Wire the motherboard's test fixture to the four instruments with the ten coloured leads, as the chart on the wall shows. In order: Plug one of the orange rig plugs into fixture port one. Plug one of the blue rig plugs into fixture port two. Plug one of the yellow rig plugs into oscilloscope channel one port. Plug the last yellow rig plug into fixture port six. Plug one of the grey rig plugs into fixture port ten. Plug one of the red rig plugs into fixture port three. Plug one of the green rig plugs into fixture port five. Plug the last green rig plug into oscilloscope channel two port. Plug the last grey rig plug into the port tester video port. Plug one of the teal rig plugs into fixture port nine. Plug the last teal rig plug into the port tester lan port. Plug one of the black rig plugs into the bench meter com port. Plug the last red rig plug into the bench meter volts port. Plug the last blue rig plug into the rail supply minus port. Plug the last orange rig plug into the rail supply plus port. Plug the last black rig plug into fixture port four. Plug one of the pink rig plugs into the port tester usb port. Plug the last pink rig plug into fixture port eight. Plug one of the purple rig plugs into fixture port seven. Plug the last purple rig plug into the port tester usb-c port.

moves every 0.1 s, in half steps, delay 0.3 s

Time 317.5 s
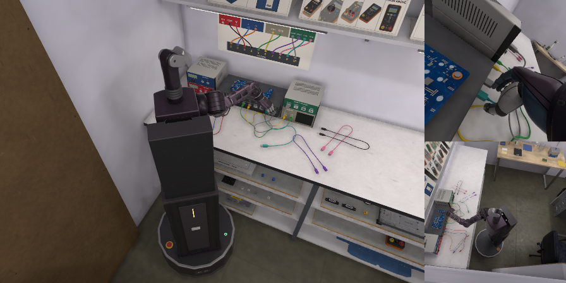C550 R569818575507599511588499453035t513516604i517563605m504565605r490563602l477564592e493774535

R475470447
R481480463
R489488481
R493496492
hold
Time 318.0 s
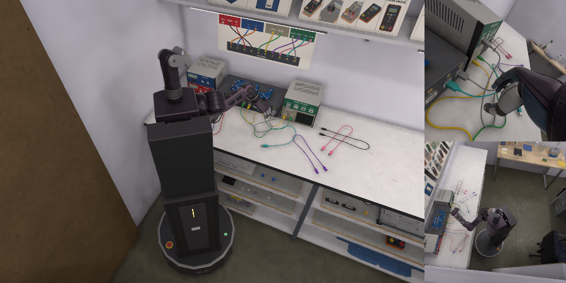C550 R562809560507599512588499453034t513516604i517563605m504562605r490563602l477564592e482780527

hold
hold
R499496498496496498500
R498496501489488496500
R498494504481478493500
R497492508472468490500
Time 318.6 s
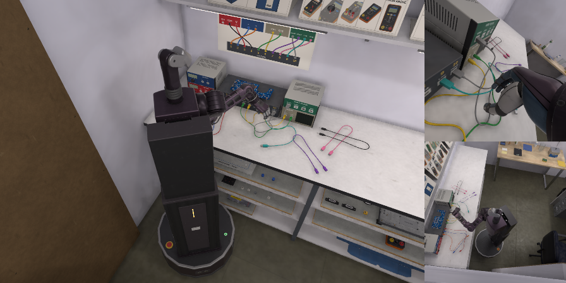C550 R561808557507599511588499453034t513516604i517563605m504562605r490563602l477564592e480780526

R495490510463460488500
R491490514451450484500
R488490516442442482500e511522467
R482492519433436479500e514526458
R476494518422432475500e516528454
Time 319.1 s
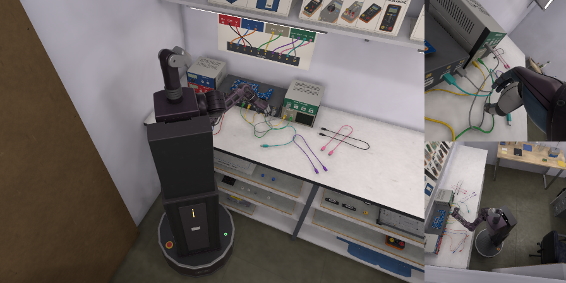C550 R561807558513599494595486473034t513516604i517563605m504562605r490563602l477564592e481782524

R466496519410428470500e513526448
R455500521400426465500e515526441
R440504523391422460500e516526436
R428512521385422454500e519526430
R416518520383422446500e526524424
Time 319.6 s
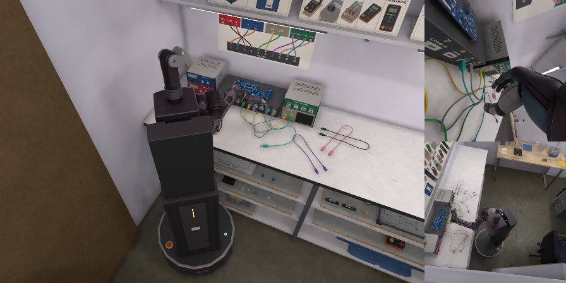C550 R558804561540581457591472532034t513516604i517563605m504562605r490563602l477564592e484788514

R419524520395422441500e545520421
R439528524423420442500e580512419
R484522530471424467500e621498431
R526506539513432502500e646480452
R545486548537438534500e655462471
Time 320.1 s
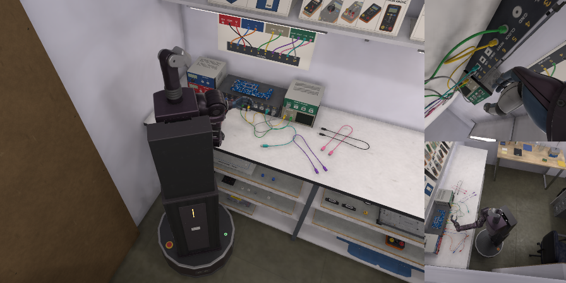C550 R541805568593498464536517592034t513516604i517563605m504562605r490563602l477564592e489794497

R538474552543444555500e651446484
R518468551540444566500e646430494
R494470542529446573500e636416500
R473474529516448576500e624406505
R454482514503452577500e611398512
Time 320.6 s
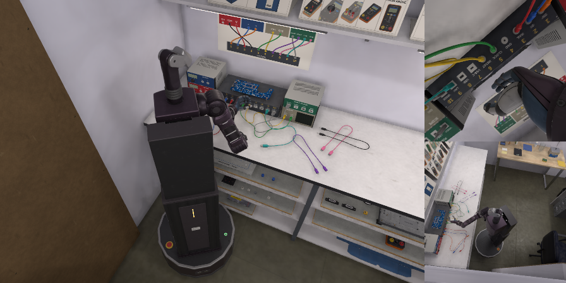C550 R545806579598498519481509598034t513516604i517563605m504562605r490563602l477564592e522788485

R442488498491458577500e600390516
R433494479479464577500e585386521
R432500461470470575500e572384525
R431502449463478570500e558386526
R436502439456486565500e543390531
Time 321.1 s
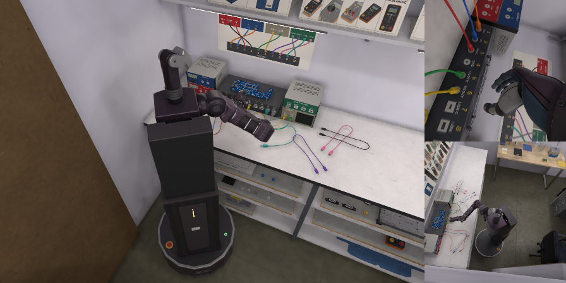C550 R539803586573542554450478584034t513516604i517563605m504562605r490563602l477564592e550766486

R441502432454492559500e532396533
R447500427451498553500e523402533
R455498428452502545500e515412532
R462494432455506537500
R469494440460508530500
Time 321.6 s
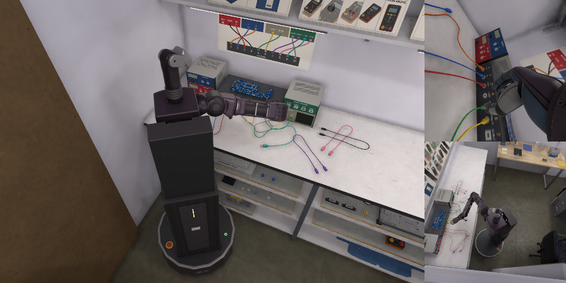C550 R520806572520588543450472582034t513516604i517563605m504562605r490563602l477564592e563740493

R474492449463508524500
R480492456469508519500
R487494467476508513500
R489496478485506508500
R492498488491502505500
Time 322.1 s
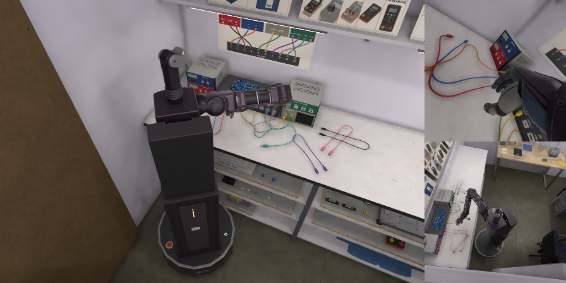C550 R511806555493599508460489591034t513516604i517563605m504562605r490563602l477564592e565722500

hold
hold
hold
hold
hold
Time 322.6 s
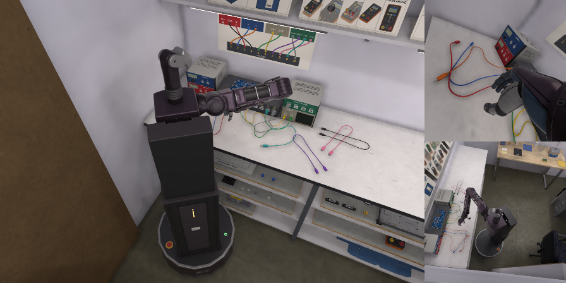C550 R509805549486599497464498593034t513516604i517563605m504562605r490563602l477564592e565717503

hold
R497500503
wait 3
Re502506496
hold
hold
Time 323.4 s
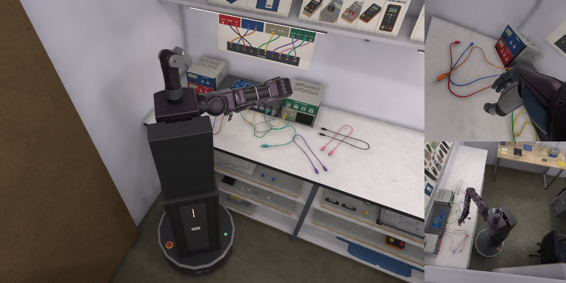C550 R509805550486599497464498593034t513516604i517563605m504562605r490563602l477564592e565717503

hold
hold
hold
Re504518480
hold
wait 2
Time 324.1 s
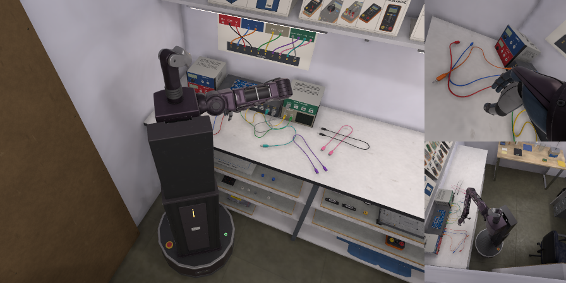C550 R509805550486599497464498593034t513516604i517563605m504562605r490563602l477564592e565718502

hold
hold
hold
hold
hold
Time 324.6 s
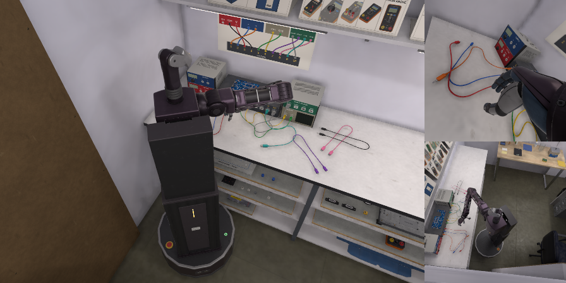C550 R509805550486599497464498593034t513516604i517563605m504562605r490563602l477564592e566720499

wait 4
R512502492
R527504485
R546506476e507472478
R559508470
R576510462
R585514455499500498500e510488433
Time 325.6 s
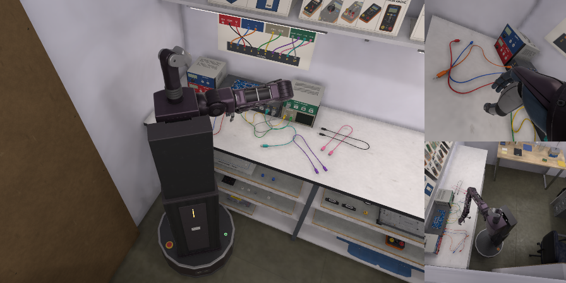C550 R512806548486599497464498593034t513516604i517563605m504562605r490563602l477564592e566718499

R587516453e512506410
R588516452
R591518449e502510421
R590520451e499500450
R585520457e499498474
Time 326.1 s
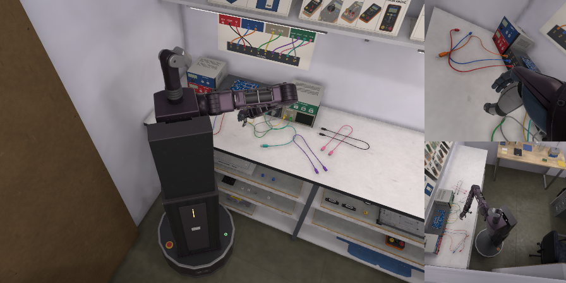C550 R531808539487599496464499593034t513516604i517563605m504562605r490563602l477564592e567713487

R585522460e500506484
R583528459
R581534459
R566536466
R550536475
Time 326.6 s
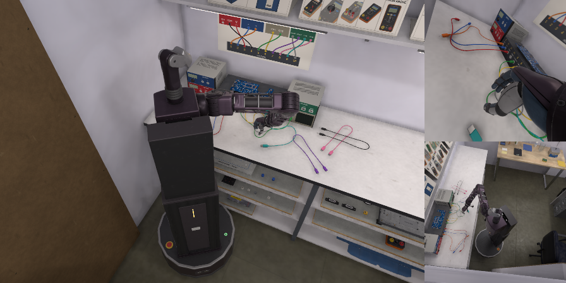C550 R553814527486599497464498593034t513516604i517563605m504562605r490563602l477564592e567714474

R529528485e504510553
R513528494e503498591
R504522499e501498577
R500514503e499506538
hold
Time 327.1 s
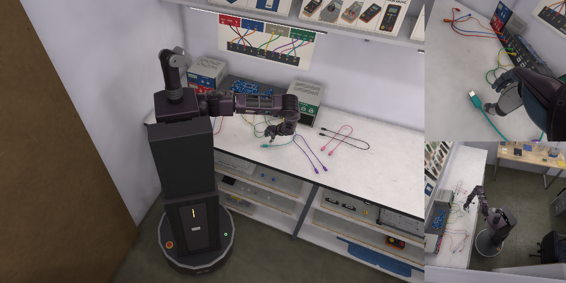C550 R566822520486599497464498593034t513516604i517563605m504562605r490563602l477564592e567719477

hold
hold
hold
R488508495500528500500t500505500i500495500m500496500r500495500l500495500e500500500
R481518487500552500500e500504506
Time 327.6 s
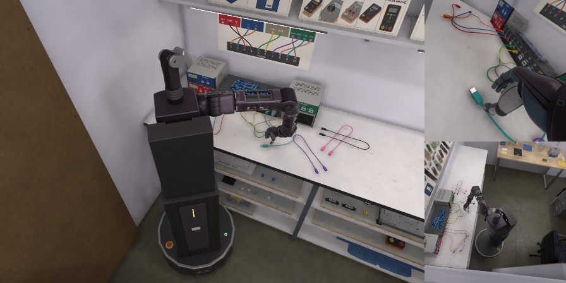C550 R567824520486599497464498593034t513516604i517563605m504562605r490563602l477564592e567719486

R479528482500560500500i500495500m500496500r500495500l500495500e497512521
R483532483499548498500t500504500i500495500m500496500r500495500l500495500
R488532492499530498500t500504500i500495500m500496500r500495500l500495500
R493526498499514498500t500504500i500495500m500496500r500495500l500495500
R497516500t500504500i500495500m500496500r500495500l500495500
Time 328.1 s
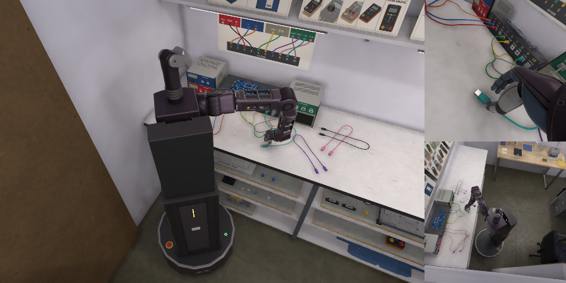C550 R564828518485599501493498600024t513521604i517557605m504558605r490558602l477559592e567720487

R497508500500502500500t500504500i500495500m500496500r500495500l500495500
Rt500504500i500495500m500496500r500495500l500495500
Rt500499500i501500500m500496501r500495500l500495500
Rt500499500m500496501r500495500l500495500
Rt500507499i500495499m499500500r500497500l500497500
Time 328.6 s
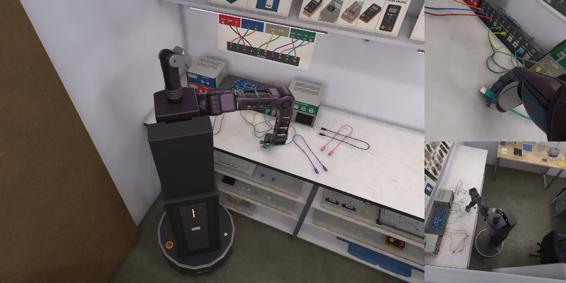C550 R563833517486599502503498600013t513526605i517551606m504552605r490550602l477551592e566724495

Rt501518495i499490497m500499499
Rt502526490i499486495m500496498
Rt503527488i499484493m500493497r500499500
hold
hold
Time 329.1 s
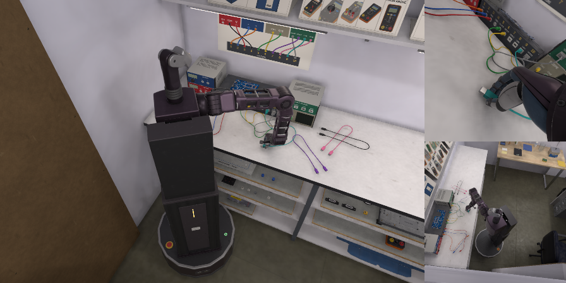C550 R563833517486599502503498600011t513527605i518550606m503551605r490545602l477546592e566724495

Ri499483494l500499500
hold
hold
hold
hold
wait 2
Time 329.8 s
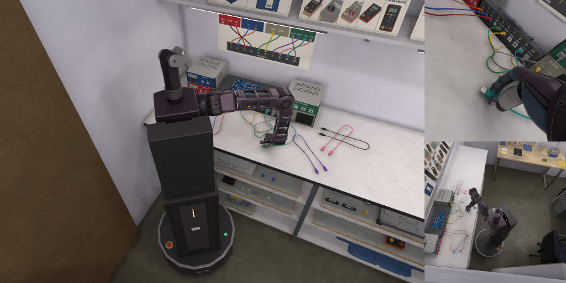C550 R563833517486599502503498600009t513528604i519550606m503551605r489545602l477545592e566724495

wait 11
R490482504e504482483
R480460510
R456442525t503526489i497482493m501492497r500498500l500499500
R432438538
R407440555
R391444567
R379450571
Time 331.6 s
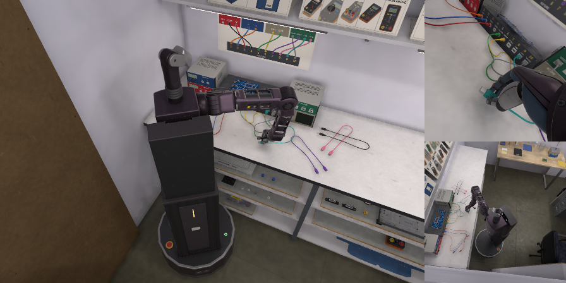C550 R557825520486599502504498600009t513529604i516551607m503551605r489544603l477544592e567718487

R376454571
R375458573500500500500
R381464570
R403470559
R426478546
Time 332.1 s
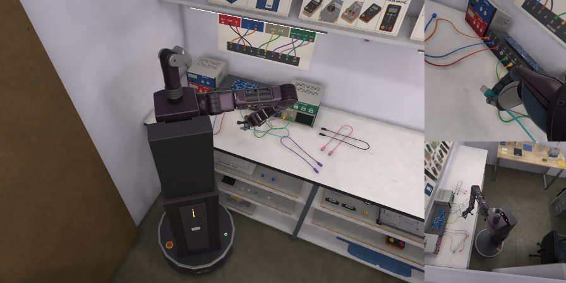C550 R530812536486599502503498600009t514529604i514551607m503550605r489543603l477544592e567714487

R439484537
R447486531
R462490523e395414690
R481494514e414430642
Re436450596
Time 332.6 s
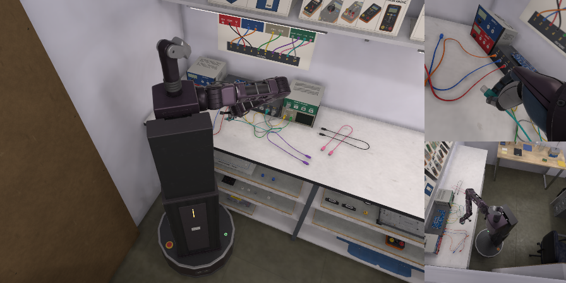C550 R510806548485599504503497600009t514529604i514551607m503550605r489543603l477544592e563718505

Re442450583
Re442448583
Re441448584
Re441448584
Re441448584
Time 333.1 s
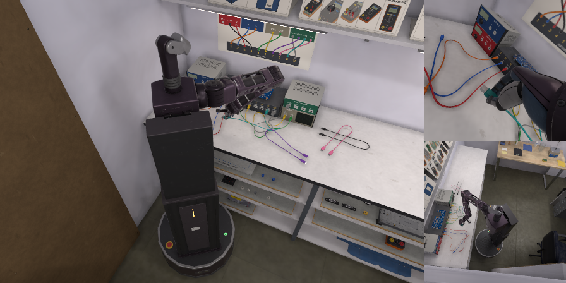C550 R507806551486599503504498600009t514529604i514551607m503550605r489543603l477544592e557714519

hold
hold
hold
hold
hold
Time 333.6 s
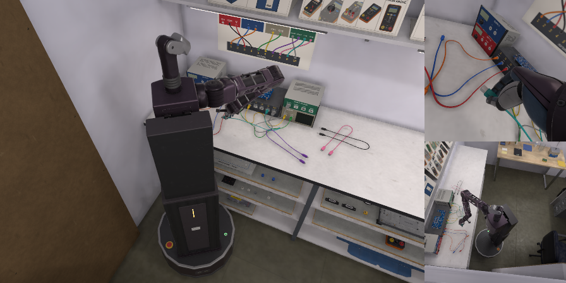C550 R507806551486599503504498600009t514529604i514551607m503550605r489543603l477544592e557714519

Re442454583
Re442454583 B495495507
Re442454583 B485485520
Re442454582 B475474534
Re440454581 B467465545
Re436454581 B461459552
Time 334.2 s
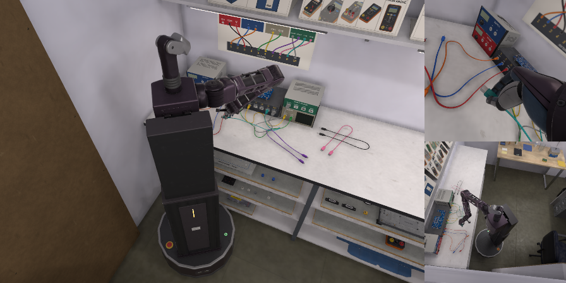C550 R506806551486599502503498600009t514529604i514551607m503550605r489543603l477544592e558713520

Re432454579 B460457553
Re430454576 B462459551
Re427454573 B468466544
Re426454569 B478477531
Re424454567 B488488517
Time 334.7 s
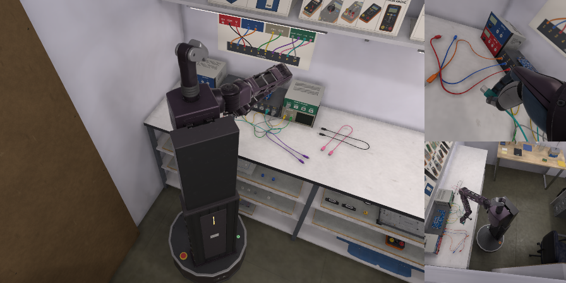C550 R513806545485599500487498599009t514529604i514551607m503550605r489543603l477544592e568713522

Re424454563
Re425454561
Re427454560
Re425454561
Re423454562
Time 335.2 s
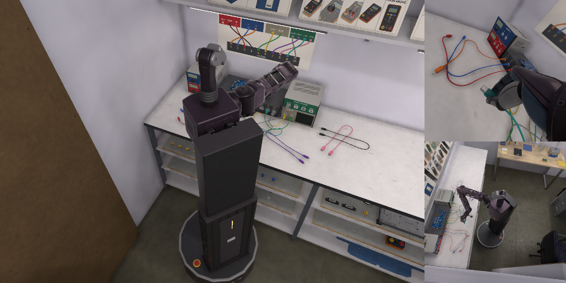C550 R516806542485599499477498597009t514529604i514551607m503550605r489543603l477544592e573713526

Re422454564
R497498499e422454564
Re422454564
Re422454564
Re422454564
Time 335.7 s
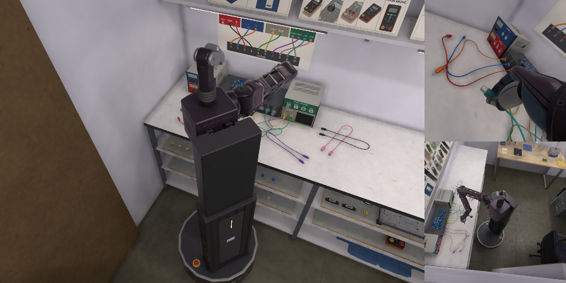C550 R516806542486599499477498597009t514529604i514551607m503550605r489543603l477544592e573713525

Re422454564
Re422454564
Re422454564
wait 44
R508498494503508510500
R521496488504516522500e542510453
R539494479510524535500e555514431
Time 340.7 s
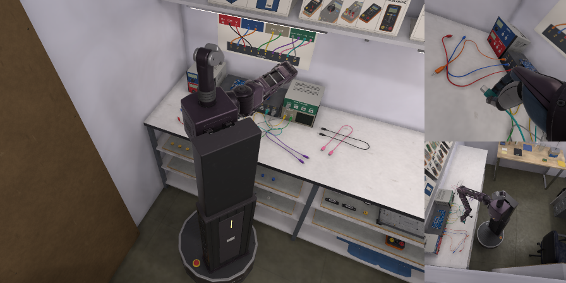C550 R516806542486599499477498597009t514529604i514552607m503550605r489543603l477544592e573713525

R555492471517530545500e553510430
R575490462528536553500e538510441
R586488454536532556500e524518457
R597488448539508543500e517516467
R600490449537480522500e516508472
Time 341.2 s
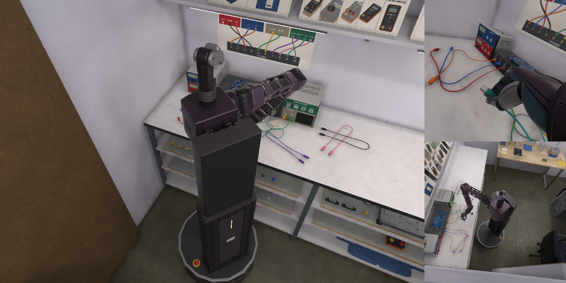C550 R524804538462592512497486599009t514530604i514552607m503550605r489543603l477544592e582715515

R594492456529454495500
R582492467517438472500
R570492475512430456500
R560492477512430452500
R556492477515430453500
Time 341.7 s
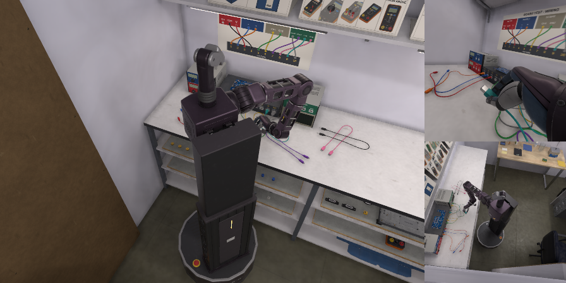C550 R545801528442575531498460592009t514530604i514552607m503550605r489543603l477544592e587716506

R554492478518430454500
R550492480518430455500
R549490483517428458500
R546492484515426462500
R545494487513426463500
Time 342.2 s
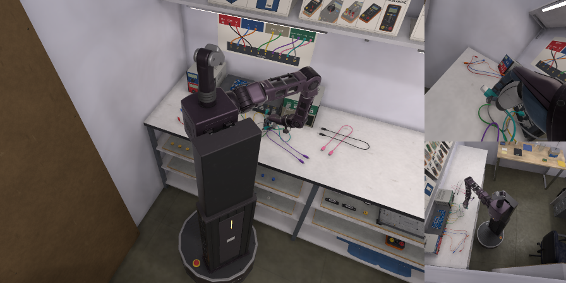C550 R561800522462592512434464566009t515530604i514552607m503550605r489543603l477544592e591703499

R544494490512424465500
R540494492514422469500
R539496494513420472500
R538496497511420472500
R538498501507420474500
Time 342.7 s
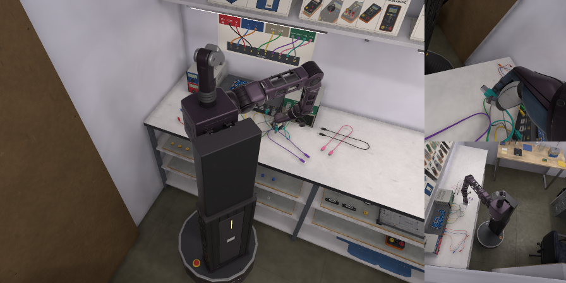C550 R575798518490599510401490502009t515530604i514552607m503550605r489543603l477544592e591695498

R538498506507420474500
R536500509506418475500
R533502513505418478500
R531504518503418479500
R530504521502418481500
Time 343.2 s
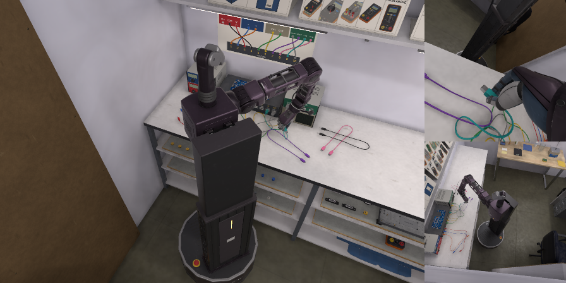C550 R586798518504599517422513438009t515530604i514552607m503550605r489543603l477544592e589692500

R531504523500416482500
R530504525500418482500
R530504530498418483500
R529506533497418484500
R530508534494416483500
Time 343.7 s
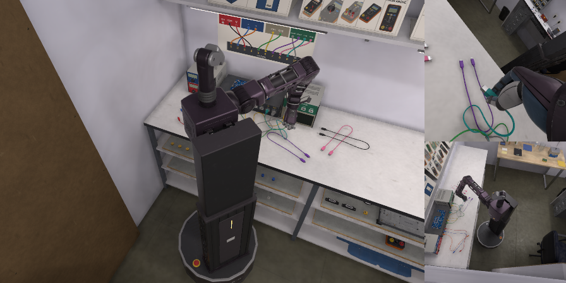C550 R595799523505597523484523404009t515530604i514552607m503550605r489543603l477544592e588693504

R529508537494416483500
R530508539489418481500
R526508541489420481500
R525506537487430482500
R519506531488442484500
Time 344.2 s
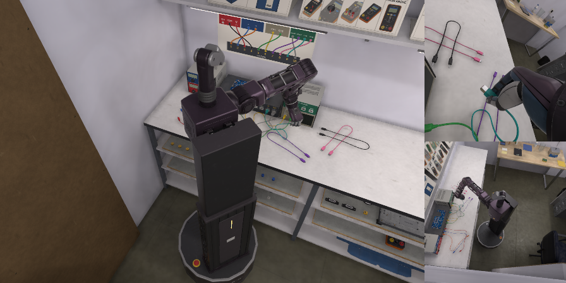C550 R602800531503597522547518414009t515530604i514552607m503550605r489543603l477544592e587697506

R513504523489458486500
R507504514492470488500
R503502507
hold
hold
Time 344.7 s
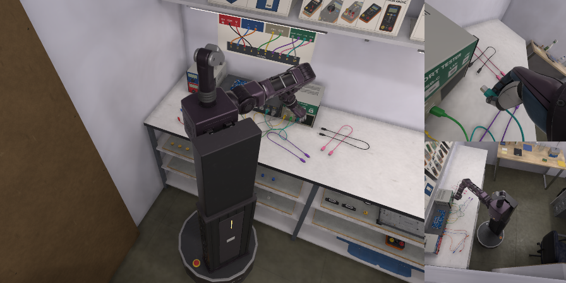C550 R609802540507599513588500453009t515530604i514552607m503550605r489543603l477544592e587703507

R497498499
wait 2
R504498513500498500500
R512498530
R517500545
R520500550
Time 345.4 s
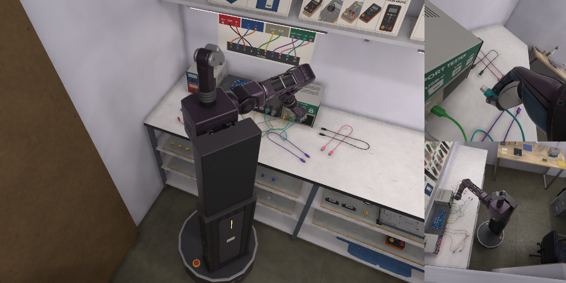C550 R609802540508599513590499456009t515530604i514552607m503550605r489543603l477544592e587704507

R518498547
R514498538
R510498524
R505498515
R502498508
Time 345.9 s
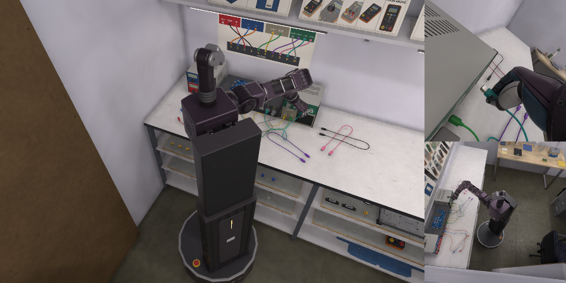C550 R614802550507599512590499457009t515530604i514552607m503550605r489543603l477544592e586710508

R501498506
R504498505502500499500
R506498504
R506498504
hold
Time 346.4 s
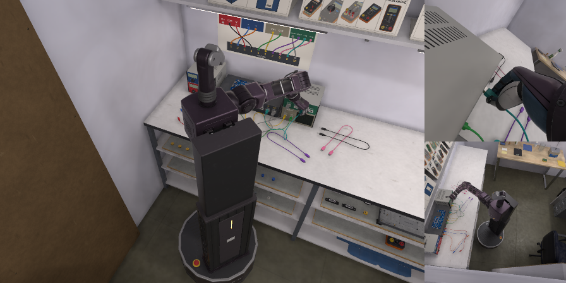C550 R616802554507599513590499457009t515530604i514552607m503550605r489543603l477544592e586714509

hold
R503500507t503530485i503478491m501491496r500499500
R505500511t504534482i503476489m501490495
R508500516i502475489
R510498520t505534481
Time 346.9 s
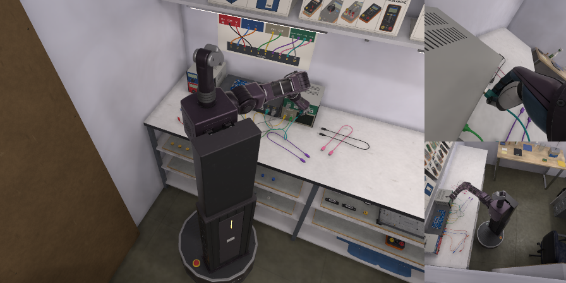C550 R616802554507599513590499457009t513529604i514551607m503550605r489543603l477544592e585714509

R510498526l500499500
R510498529
R506502526502498499500
R507500528
hold
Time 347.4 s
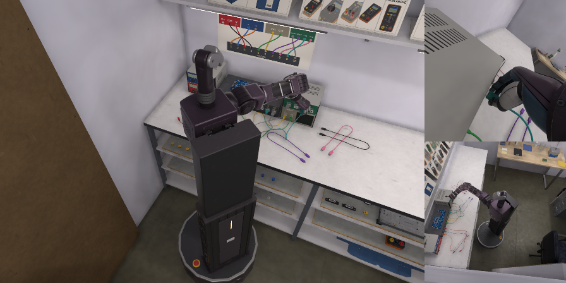C550 R617802555507599512590498456009t508529604i518550607m504550605r489544603l477543592e585717509

hold
R502500513t510534483m500489496r501497499
R498500496t509532484i498477490
R489500486t509531486i498478491m500490496
R481500478t508530486
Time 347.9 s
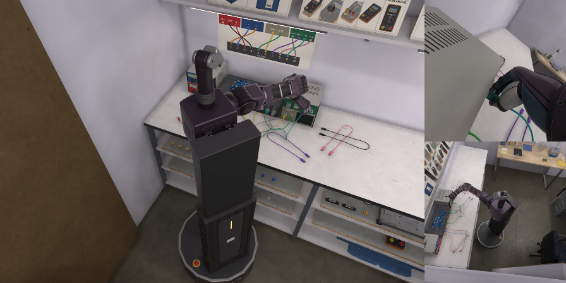C550 R617802555508599511590498456009t507529604i518551607m504551605r488544604l477543592e584718510

R477498476t508529487i497480492r501496498
R481496478r501493497l500499500
R488498488m500490496
Rt508529487
Rt506526490i504482493m501492497
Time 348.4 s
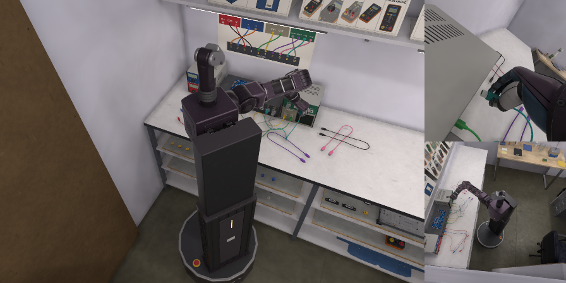C550 R615802552508599513591499458009t507528604i516549607m503551606r489544604l477543592e586712509

hold
hold
Ri496484494
hold
R497496499
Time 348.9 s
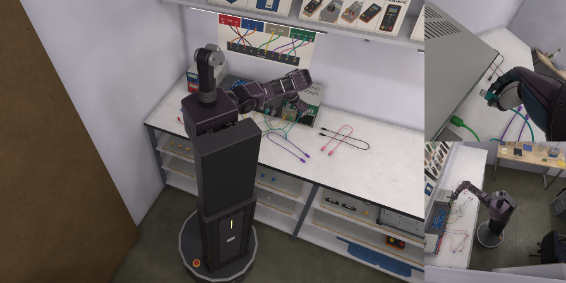C550 R614803551508599513590499457009t509527605i521547606m504550606r489541603l477542592e586711508

hold
hold
hold
hold
R507498505516510497500
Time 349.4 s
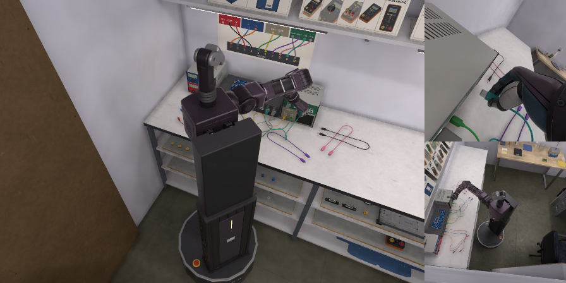C550 R614802551508599513591499457010t508527605i517548607m503549606r489541603l477542592e586711508

R516498510529518495500
R517498512525514497500
R509498509
R503498510
R500498509502500499500
